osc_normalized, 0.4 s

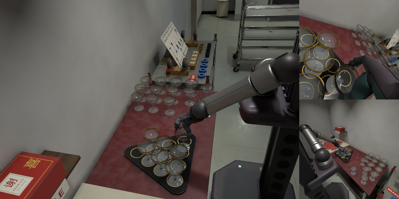R 406 209 135, 0 0 -100, 70 -72 0, 75, tips 15 4 124, 24 94 126, 6 93 125, -10 43 56, -22 42 51. Base. Camera 242 1113 960, 28 -78 -56, -96 -27 -9

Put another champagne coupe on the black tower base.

[-0.003, 0.000, 0.002, -0.002, 0.014, 0.010, -0.25, 0.000, 0.000, 0.000, 0.000, 0.000, 0.000, 0.000, 0.000, 0.000, 0.000, 0.000, 0.000, 0.000, 0.000, 0.000, 0.000, 0.000, 0.000]
